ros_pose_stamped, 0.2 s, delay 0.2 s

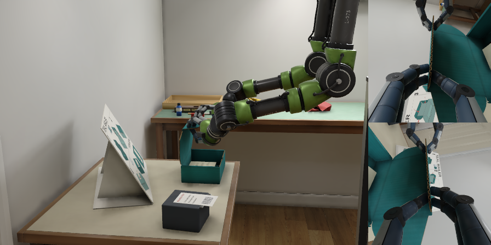R 562 -89 201, 65 76 -4, 7 0 100, 0, tips 0 -7 143, 12 7 145, -12 7 145. L 564 62 201, 63 -77 -5, -8 0 -100, 0, tips 0 7 144, 12 -7 145, -12 -7 145. Base. Camera 322 1608 583, 17 -96 -23, -99 -17 -2
right_pose: {position: {x: 0.5622, y: -0.0892, z: 0.2009}, orientation: {x: 0.268, y: 0.671, z: 0.656, w: 0.220}}
right_gripper: {position: 0.0000}
right_thumb: {thumb_x: 0.0000, thumb_y: -0.0067, thumb_z: 0.1434}
right_index: {index_x: 0.0115, index_y: 0.0072, index_z: 0.1451}
right_middle: {middle_x: -0.0115, middle_y: 0.0070, middle_z: 0.1452}
left_pose: {position: {x: 0.5639, y: 0.0620, z: 0.2011}, orientation: {x: -0.264, y: 0.675, z: -0.655, w: 0.213}}
left_gripper: {position: 0.0000}
left_thumb: {thumb_x: 0.0000, thumb_y: 0.0068, thumb_z: 0.1442}
left_index: {index_x: 0.0115, index_y: -0.0069, index_z: 0.1454}
left_middle: {middle_x: -0.0115, middle_y: -0.0069, middle_z: 0.1451}
base: {forward: 0.0000, left: 0.0000, turn_left: 0.000}

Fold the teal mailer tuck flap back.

right_pose: {position: {x: 0.5638, y: -0.0893, z: 0.1824}, orientation: {x: 0.124, y: 0.657, z: 0.637, w: 0.384}}
right_thumb: {thumb_x: 0.0000, thumb_y: 0.0060, thumb_z: 0.1376}
right_index: {index_x: 0.0115, index_y: -0.0040, index_z: 0.1409}
right_middle: {middle_x: -0.0115, middle_y: -0.0042, middle_z: 0.1410}
left_pose: {position: {x: 0.5643, y: 0.0619, z: 0.1827}, orientation: {x: -0.117, y: 0.660, z: -0.640, w: 0.376}}
left_thumb: {thumb_x: 0.0000, thumb_y: -0.0069, thumb_z: 0.1374}
left_index: {index_x: 0.0115, index_y: 0.0043, index_z: 0.1402}
left_middle: {middle_x: -0.0115, middle_y: 0.0034, middle_z: 0.1399}
base: {forward: -0.0002, left: -0.0001, turn_left: 0.000}
